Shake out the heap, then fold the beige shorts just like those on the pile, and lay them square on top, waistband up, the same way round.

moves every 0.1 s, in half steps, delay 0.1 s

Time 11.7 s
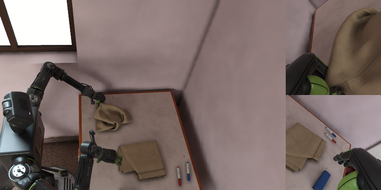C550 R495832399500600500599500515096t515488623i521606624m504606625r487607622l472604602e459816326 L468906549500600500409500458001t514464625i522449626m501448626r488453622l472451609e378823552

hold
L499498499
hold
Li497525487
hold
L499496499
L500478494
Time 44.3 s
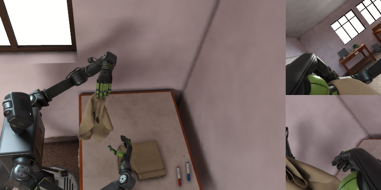C550 R503798409431517570571500570073t515503624i521591626m504591625r488592622l472593608e461836335 L475761457494576436507565576000t517463626i522447627m504449626r488453622l472451609e436797517

hold
hold
hold
hold
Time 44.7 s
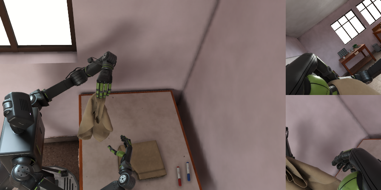C550 R503798409431517570571500570073t515503624i521591626m504591625r488592622l472593608e461836335 L475761457494576436507565576000t517463626i522447627m504449626r488453622l472451609e436797517

hold
hold
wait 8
R483496515500502500500t500505500i500496500m500495500r500495500l501495501
R468496530500504500500
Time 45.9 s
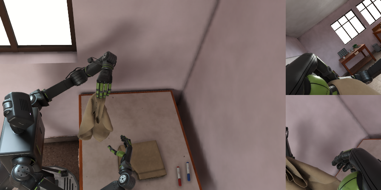C550 R503798409431517570571500570073t515503624i521591626m504591625r488592622l472593608e461836335 L475761457494576436507565576000t517463626i522447627m504449626r488453622l472451609e436797517

R460496536499504499500t500505500i500496500m500495500r500495500l500494501
R457494539499506499500t500503500i500496500m500496500r500496500
R454494545500506500500t500504500i500499500m500499500
R454496545500506500500t500513500i500494500m500497500
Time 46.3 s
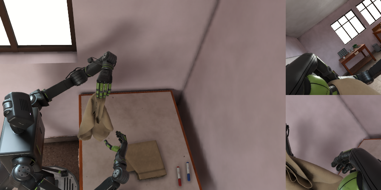C550 R496797417433518572574500568062t515509624i521586626m504585625r488586622l472586609e459839333 L475761457494576436507565576000t517463626i522447627m504449626r488453622l472451609e436797517

R456494543t500504500i500498500m500498500e497502497
R457494542500504500500t500497500i500499500m500499500
R461494538500506500500
R467496532
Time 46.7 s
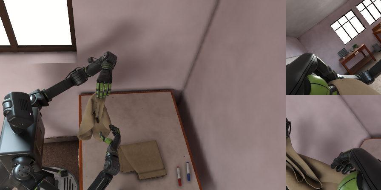C550 R487797427436518575576500565053t515515624i521582626m504583625r488584622l472586609e458840333 L475761457494576436507565576000t517463626i522447627m504449626r488453622l472451609e436796517

R478496517500502500500
R490498504
hold
R499498499
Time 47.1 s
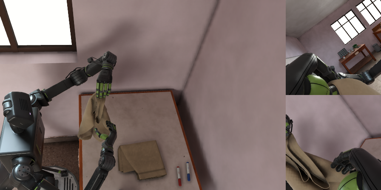C550 R482797431438518576577500563058t515510624i521583626m504583625r488584622l472586609e458840333 L475761457494576436507565576000t517463626i522447627m504449626r488453622l472451609e436797517

R496498502
R489500509
R481504517
R475504526
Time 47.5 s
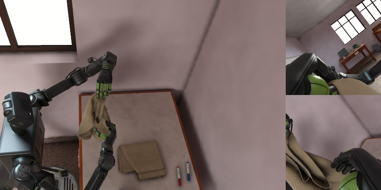C550 R481797433438518576577500563058t515510624i521583626m504583625r488584622l472586609e458840333 L475761457494576436507565576000t517463626i522447627m504449626r488453622l472451609e436797517

R472506529
R471506527
R472506526
R476504525
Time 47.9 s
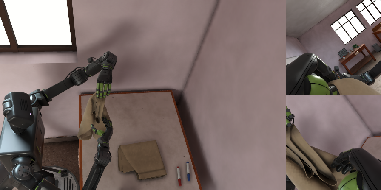C550 R476799439438518576577500563058t515510624i521583626m504583625r488584622l472586609e459841335 L475761457494576436507565576000t517463626i522447627m504449626r488453622l472451609e436796517

R478504520
R486502512
hold
hold
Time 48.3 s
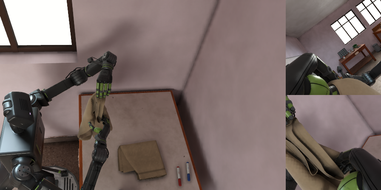C550 R473800443438518576577500563058t515510624i521583626m504583625r488584622l472586609e459842336 L475761457494576436507565576000t517463626i522447627m504449626r488453622l472451609e436796517

hold
hold
hold
hold
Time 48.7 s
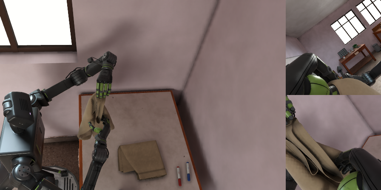C550 R473800443438518576577500563058t515510624i521583626m504583625r488584622l472586609e459842336 L475761457494576436507565576000t517463626i522447627m504449626r488453622l472451609e436797517

R497498497
hold
hold
hold
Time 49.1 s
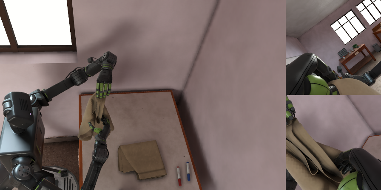C550 R473800442438518576577500563058t515510624i521583626m504583625r488584622l472586609e459842336 L475761457494576436507565576000t517463626i522447627m504449626r488453622l472451609e436797517

hold
hold
hold
hold
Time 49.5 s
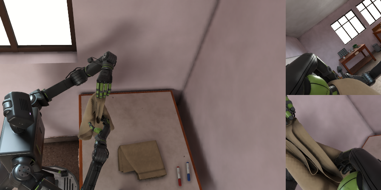C550 R473800442438518576577500563058t515510624i521583626m504583625r488584622l472586609e459842336 L475761457494576436507565576000t517463626i522447627m504449626r488453622l472451609e436797517

hold
hold
hold
hold
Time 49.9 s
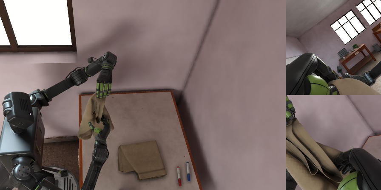C550 R473800442438518576577500563058t515510624i521583626m504583625r488584622l472586609e459842336 L475761457494576436507565576000t517463626i522447627m504449626r488453622l472451609e436797517

hold
hold
hold
hold
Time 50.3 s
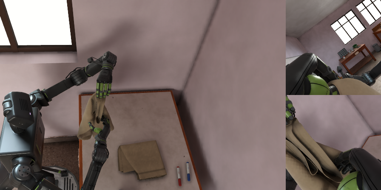C550 R473800442438518576577500563058t515510624i521583626m504583625r488584622l472586609e459842336 L475761457494576436507565576000t517463626i522447627m504449626r488453622l472451609e436797517

hold
hold
hold
hold
